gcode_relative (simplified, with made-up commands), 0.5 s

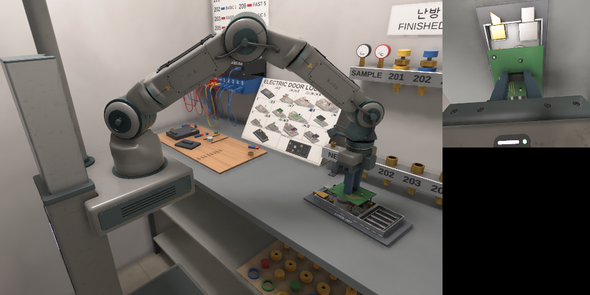R 484 -456 75, -1 0 -100, 99 -10 -1, 26. Base. Camera -220 -750 511, 57 72 -40, 77 -64 -5

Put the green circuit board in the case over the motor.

G91 G1 X-0.3 Y-0.5 Z-12.7 A0.5 B-0.1 C0.1 S19.8
